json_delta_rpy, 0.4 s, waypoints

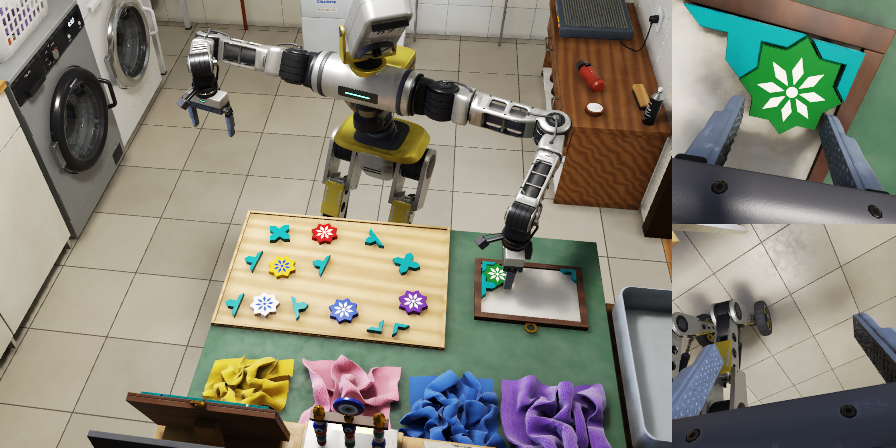R 280 -380 194, 0 0 -100, 0 -100 0, 110. L 338 518 30, 0 0 -100, -96 -30 0, 64. Base. Camera 1533 637 1413, -62 -31 -72, -42 91 -3

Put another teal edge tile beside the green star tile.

{"right": {"position": {"x": 0.3, "y": -0.1, "z": 0.1}}, "left": {"position": {"x": 0.0, "y": 0.1, "z": 7.6}, "rotation": {"roll": 0.0, "pitch": 0.0, "yaw": 0.1}, "grip": 0.63}, "base": {"forward": -0.2, "left": 0.0, "turn_left": 0.0}}
